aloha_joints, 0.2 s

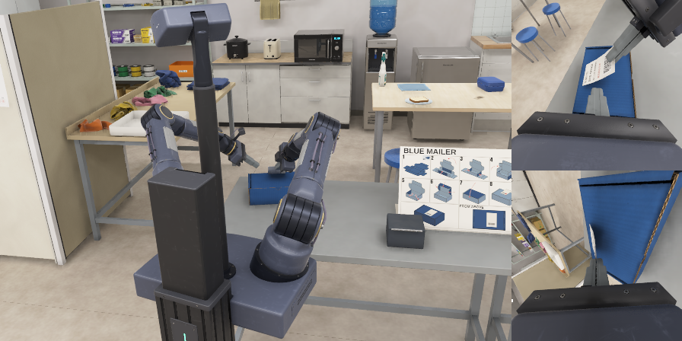R joints -15 68 9 60 9 21 59, 690 132 146, 44 60 -67, -63 -31 -71, 0. L joints 31 52 28 72 10 36 -97, 673 227 149, 48 -58 -65, -85 -47 -21, 0. Torso joints 539. Base. Camera -996 -619 912, 82 42 -39, 43 -90 -5
[0.544, 0.907, 0.480, 1.263, 0.179, 0.627, -1.696, 0.00, -0.268, 1.188, 0.155, 1.041, 0.157, 0.361, 1.030, 0.00, 0.539, 0.000, 0.000, 0.000]

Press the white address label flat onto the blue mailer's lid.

[0.536, 1.035, 0.543, 1.141, 0.110, 0.613, -1.901, 0.00, -0.242, 1.190, 0.177, 1.099, 0.158, 0.308, 1.001, 0.00, 0.539, 0.000, 0.000, 0.000]
